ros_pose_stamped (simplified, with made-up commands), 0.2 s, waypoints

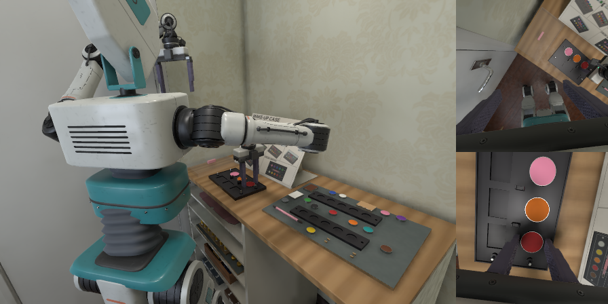R 389 -280 24, 0 0 -100, 69 -72 0, 52. L 439 37 435, 0 0 -100, 0 -100 0, 128. Base. Camera -470 -430 480, 91 26 -33, 25 -97 -7
right_pose: {position: {x: 0.3890, y: -0.2802, z: 0.0240}, orientation: {x: 0.927, y: 0.374, z: 0.000, w: 0.001}}
right_gripper: {position: 0.0522}
left_pose: {position: {x: 0.4392, y: 0.0371, z: 0.4355}, orientation: {x: -1.000, y: 0.000, z: 0.001, w: 0.000}}
left_gripper: {position: 0.1280}
base: {forward: 0.0000, left: 0.0000, turn_left: 0.000}

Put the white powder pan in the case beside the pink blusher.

right_pose: {position: {x: 0.3890, y: -0.2802, z: 0.0390}, orientation: {x: 0.928, y: 0.373, z: 0.002, w: 0.000}}
right_gripper: {position: 0.0523}
left_pose: {position: {x: 0.4400, y: 0.0365, z: 0.4355}, orientation: {x: -1.000, y: -0.001, z: 0.000, w: 0.000}}
base: {forward: 0.0000, left: 0.0000, turn_left: 0.001}
